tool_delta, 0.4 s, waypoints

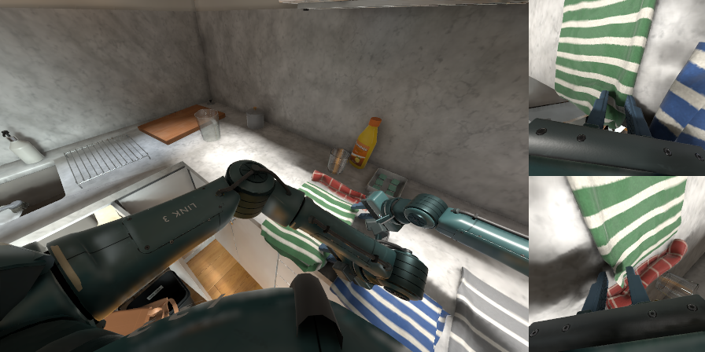R 321 489 364, -19 79 58, -60 -57 57, 29. L 177 491 223, -26 80 54, 60 57 -56, 27. Base. Head 12 42. Camera 1432, 0 67 74, 100 0 0

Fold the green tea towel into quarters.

R498500488502501500501 L501497488496499498504 B500500500 E501500
